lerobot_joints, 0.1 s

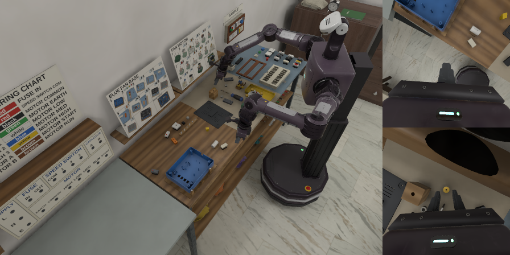R joints 91 35 -118 59 -49 4 120, 684 -308 75, 34 0 -94, 0 -100 0, 30. L joints 122 65 -120 101 -80 3 119, 512 375 237, 20 7 -98, -7 -99 -8, 0. Torso joints 754. Base. Camera 562 1321 1440, 14 -64 -76, -99 -14 -6
{"right_j1.pos": 90.8, "right_j2.pos": 34.9, "right_j3.pos": -117.7, "right_j4.pos": 59.5, "right_j5.pos": -48.6, "right_j6.pos": 4.3, "right_j7.pos": 120.4, "right_grip.pos": 27, "left_j1.pos": 122.3, "left_j2.pos": 64.7, "left_j3.pos": -119.7, "left_j4.pos": 101.0, "left_j5.pos": -79.9, "left_j6.pos": 3.4, "left_j7.pos": 119.5, "left_grip.pos": 0, "t1.pos": 754.4, "forward.pos": 0.0, "left.pos": 0.0, "turn_left.pos": 0.0}

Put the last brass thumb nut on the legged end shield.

{"right_j1.pos": 89.1, "right_j2.pos": 33.7, "right_j3.pos": -117.6, "right_j4.pos": 57.2, "right_j5.pos": -47.3, "right_j6.pos": 4.5, "right_j7.pos": 119.8, "right_grip.pos": 27, "left_j1.pos": 122.4, "left_j2.pos": 64.7, "left_j3.pos": -119.7, "left_j4.pos": 101.1, "left_j5.pos": -79.9, "left_j6.pos": 3.4, "left_j7.pos": 119.5, "left_grip.pos": 0, "t1.pos": 754.5, "forward.pos": 0.0, "left.pos": -0.1, "turn_left.pos": 0.0}
